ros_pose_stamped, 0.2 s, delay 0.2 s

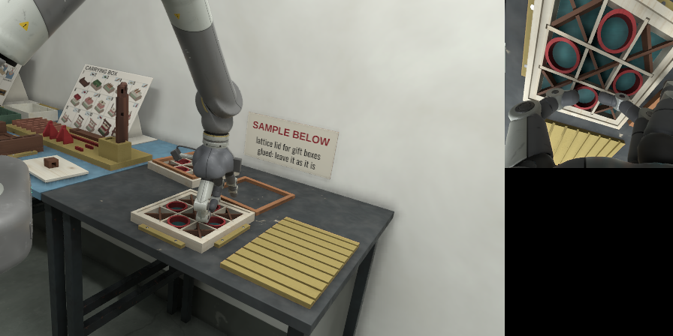R 538 171 34, 0 1 -100, 64 76 1, 30, tips 0 -28 158, 30 125 157, 0 26 160, -30 125 157. Camera 175 -613 447, 49 81 -31, 87 -48 11
pose: {position: {x: 0.5381, y: 0.1713, z: 0.0343}, orientation: {x: -0.343, y: -0.939, z: -0.005, w: 0.001}}
gripper: {position: 0.0304}
thumb: {thumb_x: 0.0000, thumb_y: -0.0279, thumb_z: 0.1579}
index: {index_x: 0.0303, index_y: 0.1245, index_z: 0.1570}
middle: {middle_x: 0.0000, middle_y: 0.0258, middle_z: 0.1598}
ring: {ring_x: -0.0303, ring_y: 0.1245, ring_z: 0.1570}

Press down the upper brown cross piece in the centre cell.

pose: {position: {x: 0.5217, y: 0.2014, z: 0.0338}, orientation: {x: -0.169, y: -0.985, z: -0.019, w: -0.005}}
gripper: {position: 0.0306}
thumb: {thumb_x: 0.0000, thumb_y: -0.0278, thumb_z: 0.1584}
index: {index_x: 0.0303, index_y: 0.1251, index_z: 0.1565}
middle: {middle_x: 0.0000, middle_y: 0.0260, middle_z: 0.1597}
ring: {ring_x: -0.0303, ring_y: 0.1248, ring_z: 0.1567}
